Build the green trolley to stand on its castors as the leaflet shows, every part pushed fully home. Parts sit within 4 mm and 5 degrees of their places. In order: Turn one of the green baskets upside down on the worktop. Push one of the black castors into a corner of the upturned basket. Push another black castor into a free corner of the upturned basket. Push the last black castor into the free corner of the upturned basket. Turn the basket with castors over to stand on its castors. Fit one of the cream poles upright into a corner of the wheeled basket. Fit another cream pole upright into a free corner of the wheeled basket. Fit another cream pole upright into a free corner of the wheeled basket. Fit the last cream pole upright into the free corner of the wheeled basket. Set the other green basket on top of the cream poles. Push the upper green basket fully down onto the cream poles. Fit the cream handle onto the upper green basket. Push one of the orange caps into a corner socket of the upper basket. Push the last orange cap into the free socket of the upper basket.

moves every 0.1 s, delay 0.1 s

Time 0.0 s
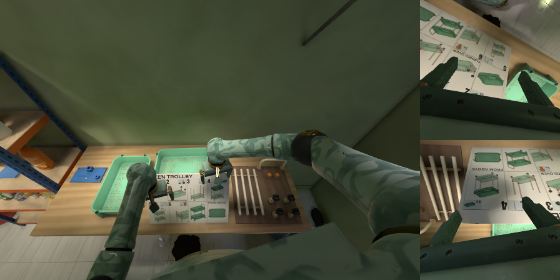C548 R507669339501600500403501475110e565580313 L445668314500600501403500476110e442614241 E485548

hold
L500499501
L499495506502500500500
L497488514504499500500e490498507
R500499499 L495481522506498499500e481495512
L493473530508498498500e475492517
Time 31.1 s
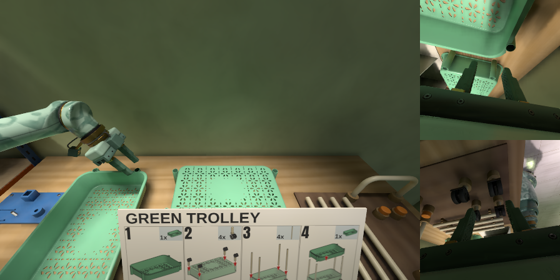C538 R654604256458591502498501400055e633549198 L437600340547588499501500600045e378543276 E500538

Re500501500
hold
hold
hold
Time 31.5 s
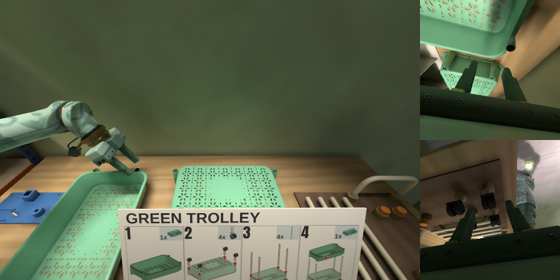C538 R658606252459591501498500400055e633549198 L437600340547588499501500600045e378543276 E500538

hold
R496508501
R492517501
R491522501
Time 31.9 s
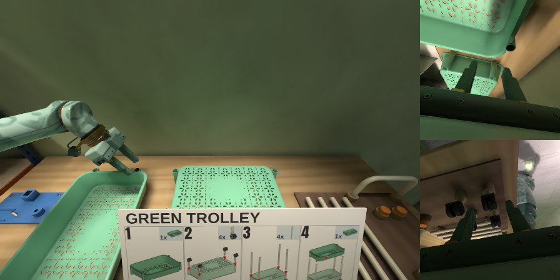C538 R656609253459591501498500400055e633550197 L437600340547588499501500600045e378543276 E500538

R491521500
R492517500
R494513500
R497507500
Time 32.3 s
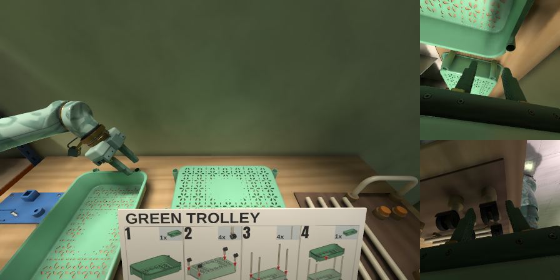C538 R653618253459591501498500400055e632553196 L437600340547588499501500600045e378543276 E500538

R499503499
hold
hold
R500499500500500500460
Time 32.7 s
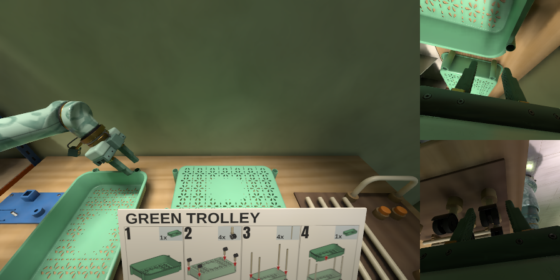C538 R652618253459591501498500400055e632553196 L437600340547588499501500600045e378543276 E500538

R500499500500500500460
R500499500500500500460
R500500500500500500490
R500500500500500500490
R500499499500500500490
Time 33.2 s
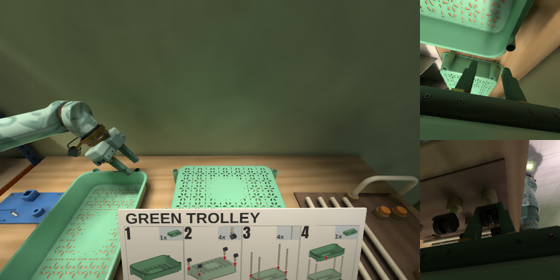C538 R652618253459591501498500400026e632553196 L437600340547588499501500600045e378543276 E500538

hold
R500500500
R500500500
hold
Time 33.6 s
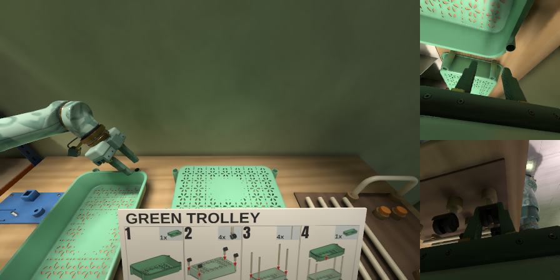C538 R652618253459591501498500400026e632553196 L437600340547588499501500600045e378543276 E500538

hold
hold
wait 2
R500487500e499500497
R499474500
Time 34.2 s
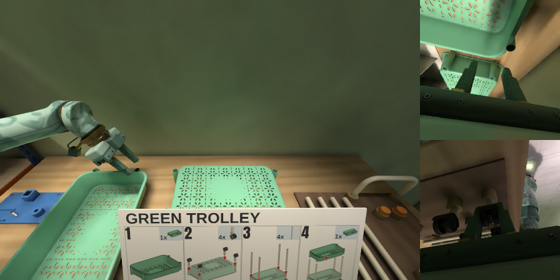C538 R652618253459591501498500400026e632553196 L437600340547588499501500600045e378543276 E500538

R496463503
R492458507
R484457515e502490503
R477460523e503494507
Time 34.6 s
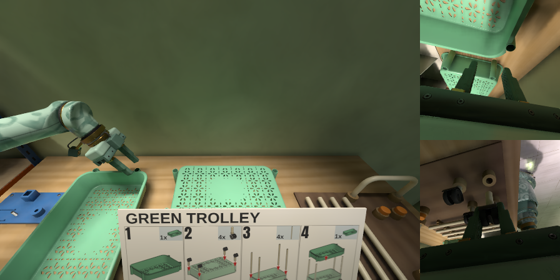C538 R649600257460592501497500400026e632549195 L437600340547588499501500600045e378543276 E500538

R468472532500500500500e505500514
R461485538e507505521
R458494542
R457497543
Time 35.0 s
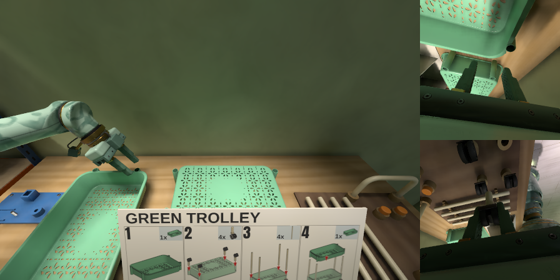C538 R636592270460592501497500400026e634549200 L437600340547588499501500600045e378543276 E500538

R456499543501500500500
R456500543
R456500543501500500500
R457499543
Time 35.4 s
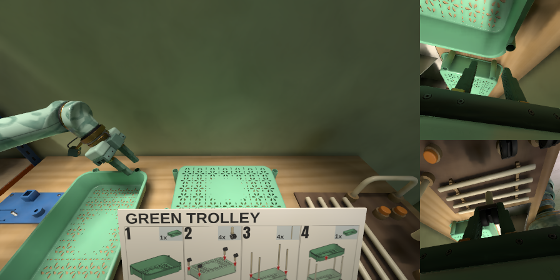C538 R618592288461592501498500400026e637548214 L437600340547588499501500600045e378543276 E500538

R457499543501500500500
R456500543
R456500544
R457500544500501500500e489484552
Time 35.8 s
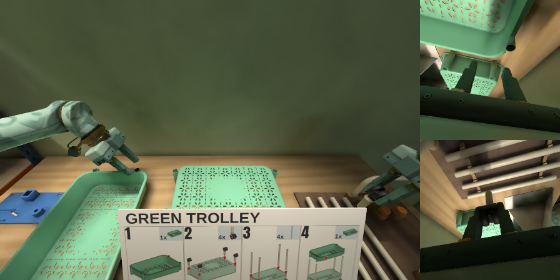C538 R599591307461592501498500400026e637543234 L437600340547588499501500600045e378543276 E500538

R456499543e484484552
R456499543501500499500
R456500544
R457500543
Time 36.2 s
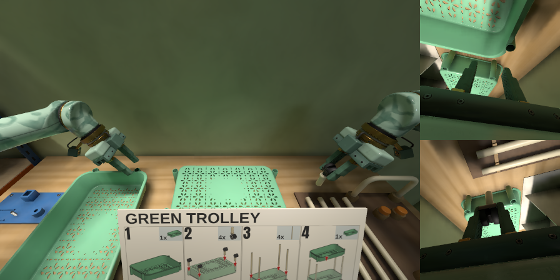C538 R579591328463593500498499400026e628535262 L437600340547588499501500600045e378543276 E500538

R459502541
R462506538
R470511531
R478512522
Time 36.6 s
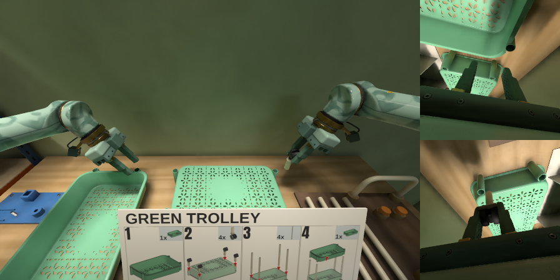C538 R565593343463593500499499400026e618535276 L437600340547588499501500600045e379543276 E500538

R489508511
R497503503
hold
hold
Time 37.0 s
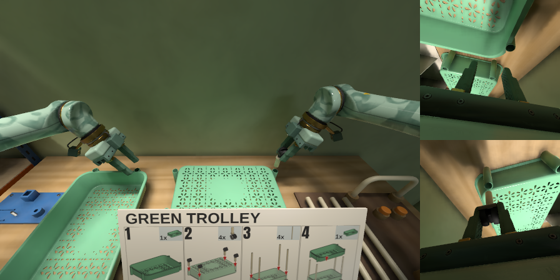C538 R560596347462593501498500400026e612537282 L437600340547588499501500600045e378543276 E500538

R501506499
R501512498
R501513498
R501510499
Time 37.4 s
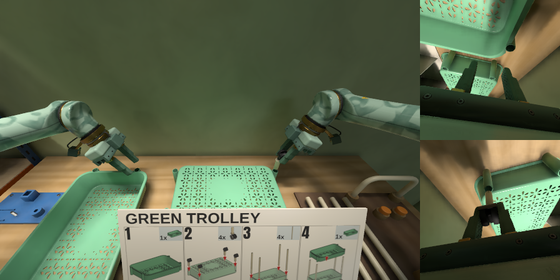C538 R561599346462593501498500400026e613538282 L437600340547588499501500600045e378543276 E500538

R501508499
R500507499
hold
hold
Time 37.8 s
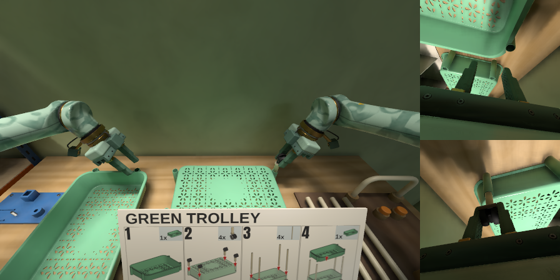C538 R561603346462593501498500400026e613540282 L437600340547588499501500600045e378543276 E500538

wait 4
R500498499
hold
hold
hold
R500506499
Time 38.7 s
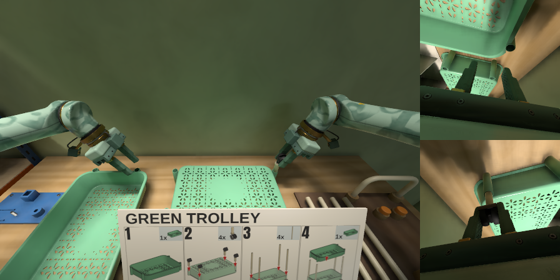C538 R561603346462593501498500400026e613540282 L437600340547588499501500600045e378543276 E500538

R500512499
R500515500
R500515500
R500512499
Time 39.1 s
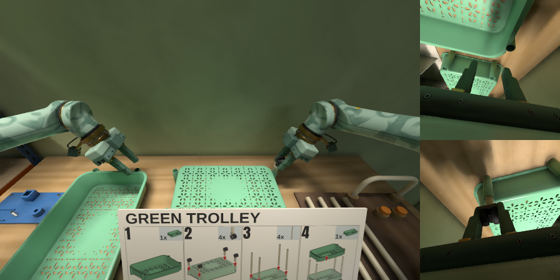C538 R561608346462593501498500400026e612543282 L437600340547588499501500600045e378543276 E500538

R500508499
R499506499
R499506500
R498506500
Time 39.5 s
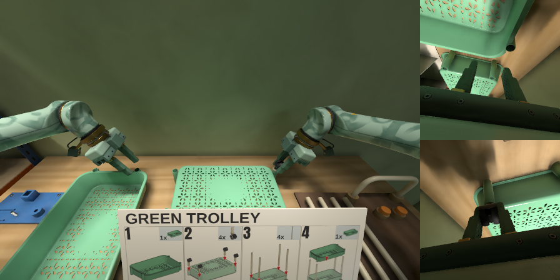C538 R561611346462593501498500400026e612544282 L437600340547588499501500600045e378543276 E500538

R498508500
hold
hold
R500503499
R501499499500500499526
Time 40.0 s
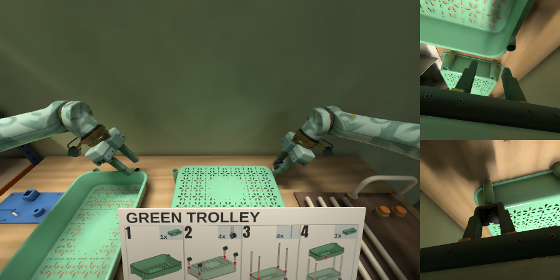C538 R561611347462593501498501400026e612544283 L437600340547588500501500600045e379543276 E500538

R500498499
hold
R500498500
R501496500
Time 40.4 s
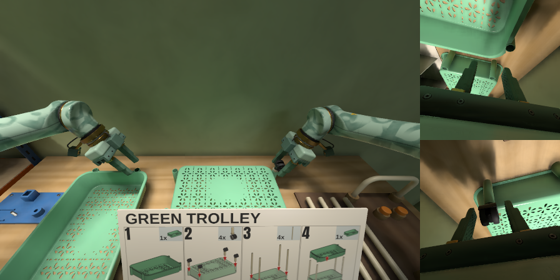C538 R561610346463593501498500400052e612544282 L437600340547588499501500600045e378543276 E500538

R503484500
R507471498500500500503
R516465491e512481487
R526467483e519483479
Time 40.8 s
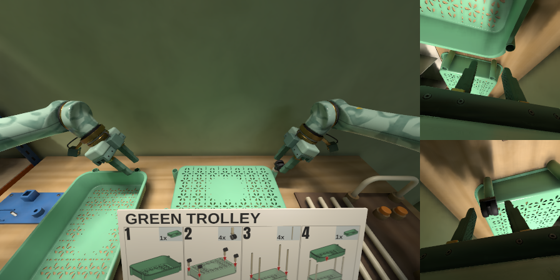C538 R562604346463593501498501400052e613541281 L437600340547588499501500600045e378543276 E500538

R538479473e527490468
R547493465500500501500
R551501460
R551502459499500501500
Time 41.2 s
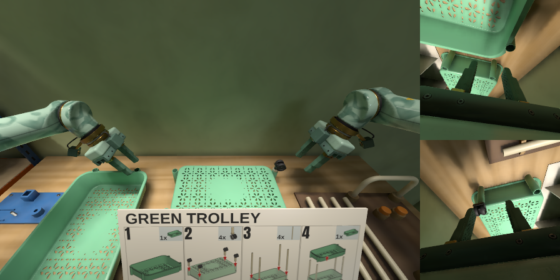C538 R577595336462593502498501400055e624536268 L437600340547588499501500600045e378543276 E500538

R550502460
R551502460
R551502459
R551503459
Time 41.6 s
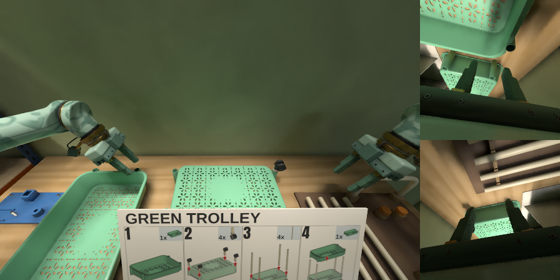C538 R599596319461592502497501400055e634540247 L437600340547588499501500600045e378543276 E500538

R551502460499499501500
R551502460
R551503459
R551503459500500500500
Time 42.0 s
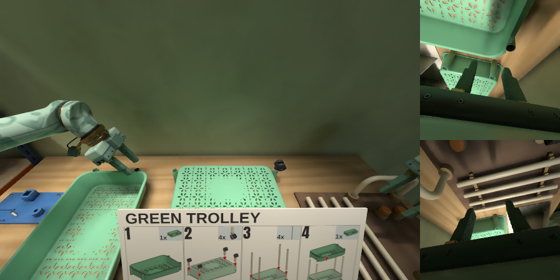C538 R620596302460592502498501400055e638544229 L437600340547588499501500600045e378543276 E500538

R551502460
R551504460499500500500e497505478
R548509462e498504484
R544514466499500500500e498503490
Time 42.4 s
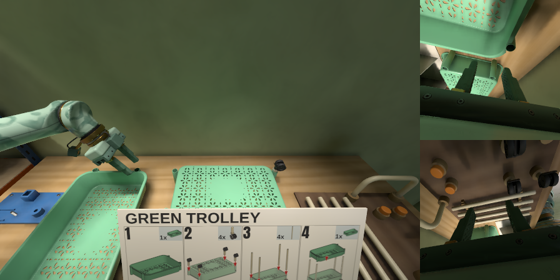C538 R641598284460592502498501400055e637547216 L437600340547588499501500600045e378543276 E500538

R536518472
R527518479
R515511488
hold
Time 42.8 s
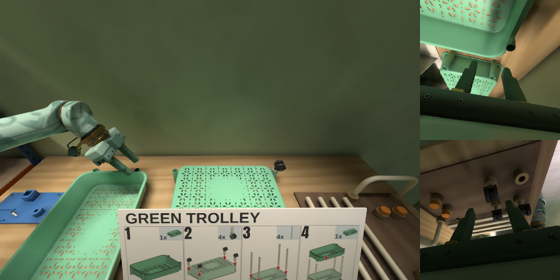C538 R657605272459591502498501400055e637548213 L437600340547588499501500600045e378543276 E500538

hold
hold
R497509500
R493518500
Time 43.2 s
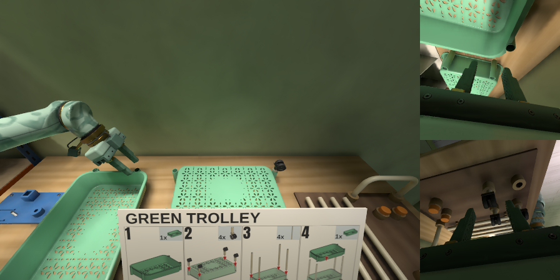C538 R658606271460592501498500400055e637548213 L437600340547588499501500600045e378543276 E500538

R491522500
R491521500
R492518500
R494514500
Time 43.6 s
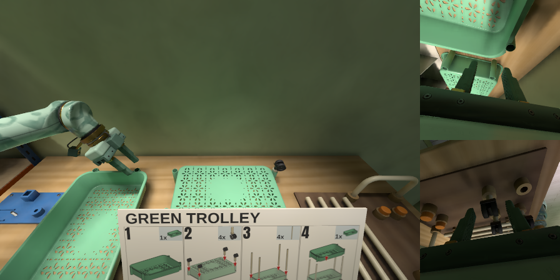C538 R654614272460591501498500400055e637549213 L437600340547588499501500600045e378543276 E500538

R497507499
R499502500
hold
hold
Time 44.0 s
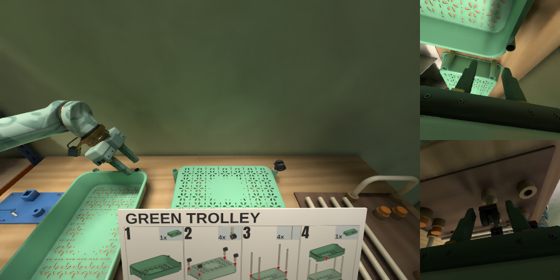C538 R653618272460591501498500400055e636550213 L437600340547588499501500600045e378543276 E500538

R500499499500500500460
R500499499500500500460
R500500499500500500460
R500500500500500500474
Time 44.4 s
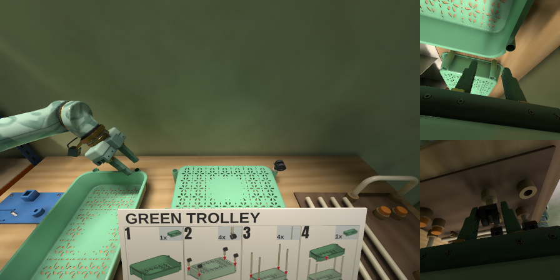C538 R653618272460591501498500400026e636550213 L437600340547588499501500600045e378543276 E500538

hold
hold
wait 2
R500501500
hold
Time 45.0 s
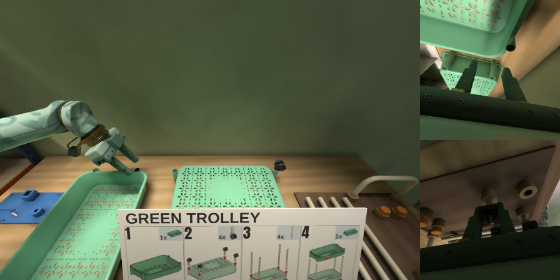C538 R653618272460591501498500400026e637550213 L437600340547588499501500600045e378543276 E500538

hold
R500488500e499502496
R499473500e499501493
R494460502
R487454504
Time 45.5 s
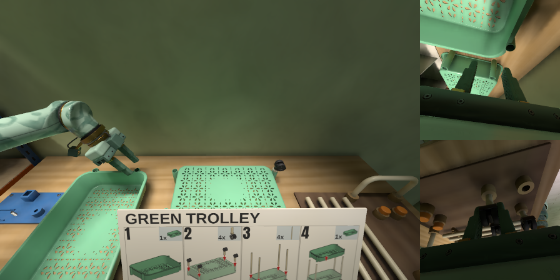C538 R653613272460592501498500400026e636550211 L437600340547588499501500600045e378543276 E500538

R475456509
R464461514
R452474518e501502502
R444488521500500500500e501507505 Le499502499
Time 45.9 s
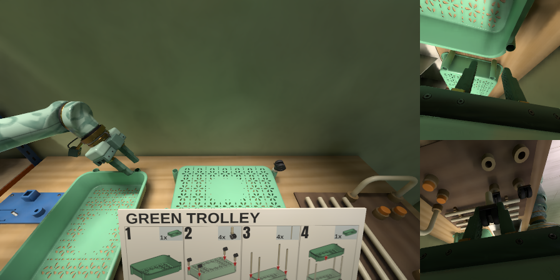C538 R643595276460592501498500400026e636548209 L437601340547588499501500600045e378543276 E500538

R440496523e501506510 Le500497500
R439498523500500500500e502500516
R439499522500500500500e503496521
R439499523e503492526
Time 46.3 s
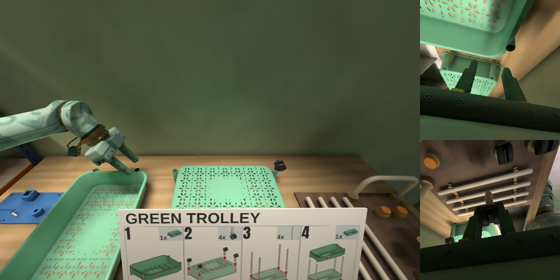C538 R619592286462592501498500400026e637550213 L437600340547588499501500600045e378543276 E500538

R439499523501500500500e501490531
R439499523
R439499523
R439500522500500500500
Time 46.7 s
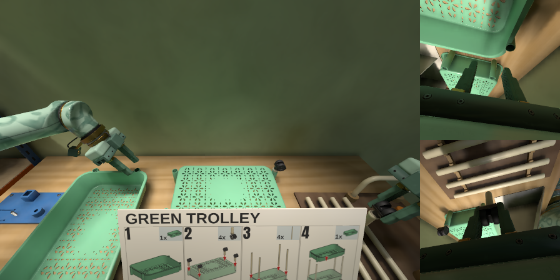C538 R590592297463593501498500400026e637543232 L437600340547588499501500600045e379543276 E500538

R441502522
R445505520
R455509516e487489539
R468512511e488493529
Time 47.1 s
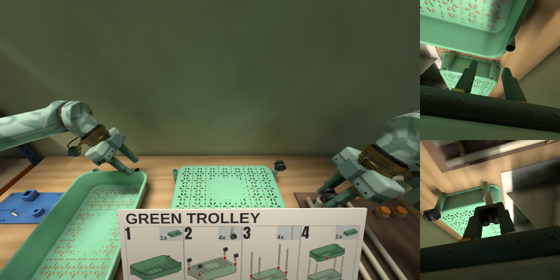C538 R569593305464593500498500400026e634538248 L437600340547588499501500600045e379543276 E500538

R483509505 L500499499
hold
hold
R500499500
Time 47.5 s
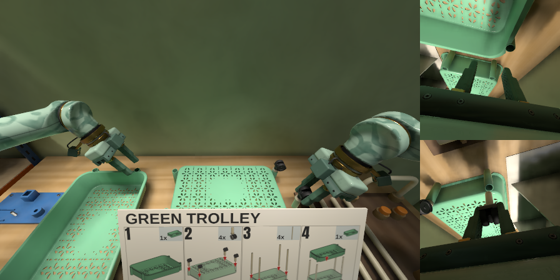C538 R560596308463593501498500400026e630536256 L437600340547588499501500600045e378542276 E500538

R500501500
R499506499
R499511497
R499511497
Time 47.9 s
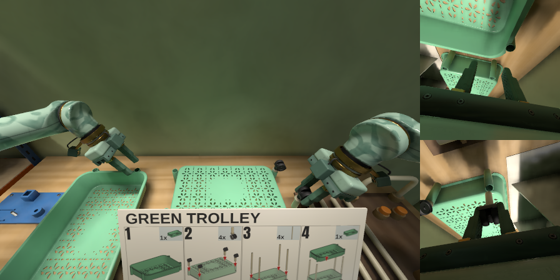C538 R560598308463593501498500400026e630537257 L437600340547588499501500600045e378543276 E500538

R500509499
R500507500
R500506499
R500505499
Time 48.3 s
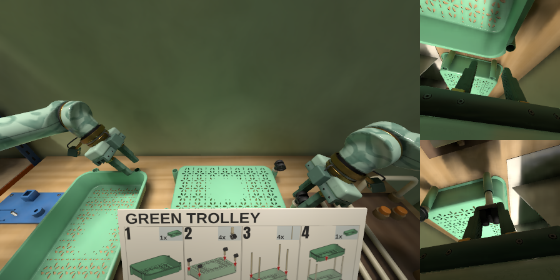C538 R560602308463593501498500400026e630538257 L437600340547588499501500600045e379543276 E500538

hold
hold
R500501499
R500498499
